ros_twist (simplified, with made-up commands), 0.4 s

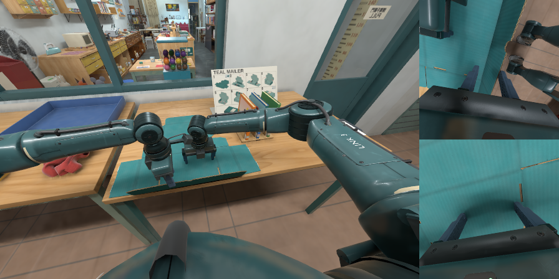R 523 -54 16, 19 0 -98, 0 -100 0, 106. L 404 57 84, 1 -8 -100, -100 -5 0, 45. Base. Head -11 41. Camera 110 -17 491, 74 -15 -66, -20 -98 0

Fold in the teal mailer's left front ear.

right_twist: {linear: {x: 0.000, y: 0.000, z: 0.000}, angular: {x: 0.00, y: 0.00, z: 0.00}}
right_gripper: {position: 0.106}
left_twist: {linear: {x: -0.052, y: 0.125, z: 0.047}, angular: {x: -0.06, y: 0.17, z: 1.02}}
left_gripper: {position: 0.045}
cmd_vel: {linear: {x: 0.000, y: 0.000}, angular: {z: 0.000}}
head: {pan: 0.00, tilt: 0.00}
